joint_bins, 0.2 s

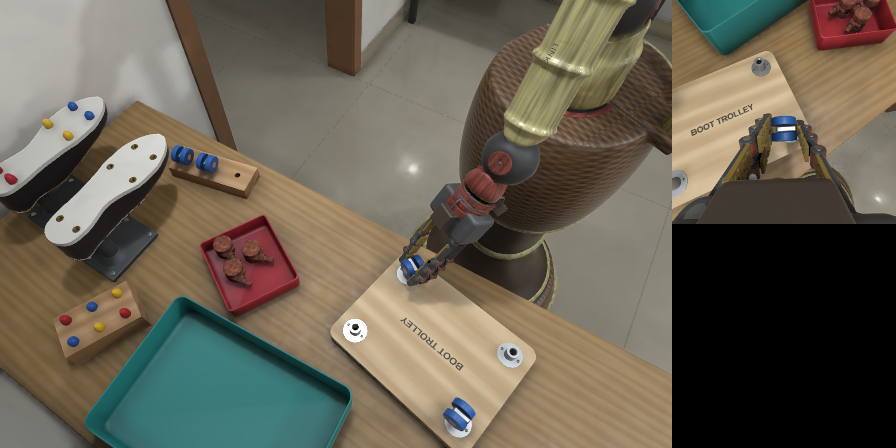R joints -20 -25 85 92 -83 12 109, 492 104 84, 47 -6 -88, -15 -99 -2, 37. Torso joints 268. Base. Camera 807 352 881, -26 -44 -86, -83 55 -3

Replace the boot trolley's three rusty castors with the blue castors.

127 128 129 127 128 131 128 54 128 128 128 128
